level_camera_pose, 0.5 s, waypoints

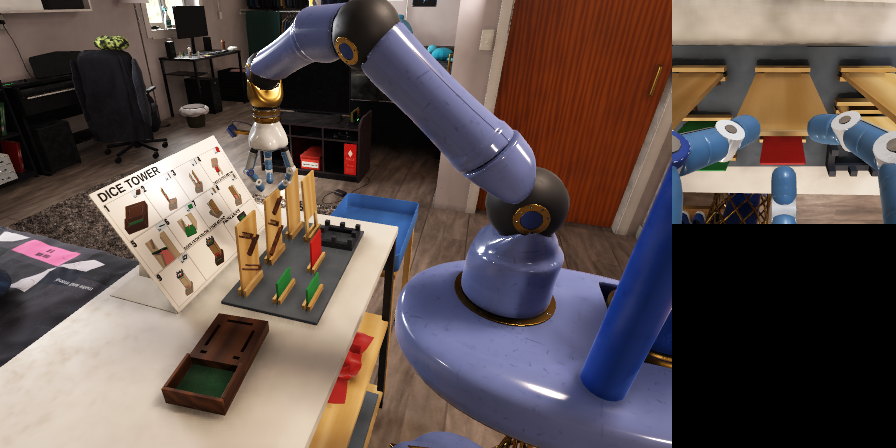R -157 374 871, -3 100 2, 74 1 67, 37, tips 0 -26 146, 23 13 146, -23 13 146. Base. Camera 594, 0 49 87, 100 0 0
R461594468497600502574501567037t500500500i500500500m500500500 B500500500

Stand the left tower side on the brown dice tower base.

R460602468496600502574501567028t500504499i496497499m504497499
